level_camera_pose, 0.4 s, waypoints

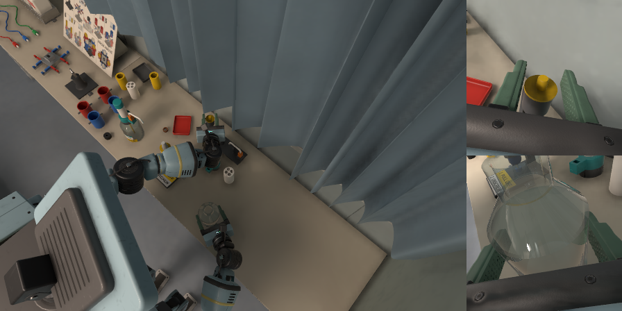R -88 1218 316, -39 33 86, 91 1 41, 82. L -90 1119 702, -8 22 97, 100 1 8, 40. Base. Camera 1282, 1 91 42, 100 -1 0
R478805329461533586591501541082 L478780425492522597600501508040 B500500500

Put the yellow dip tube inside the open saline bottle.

R478805329462534586591500541072 L478780426492522597600501508000 B500499500
